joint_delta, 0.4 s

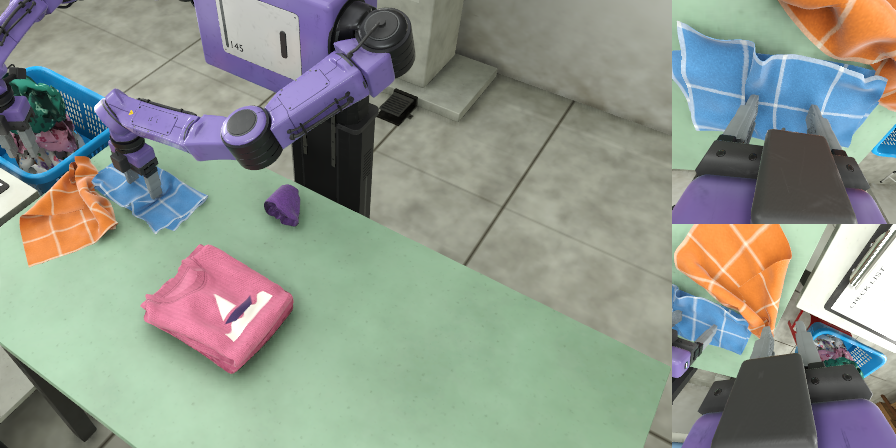R joints 57 73 121 103 -63 -111 29, 480 -384 942, 0 0 -100, 58 -82 0, 34. L joints 68 -19 80 67 -79 -96 114, 344 -206 820, 0 0 -100, -8 -100 0, 70. Torso joints 781. Base. Camera 924 706 1835, -54 -36 -76, -55 84 0

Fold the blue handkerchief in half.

L502506498510501501503495 B500500500
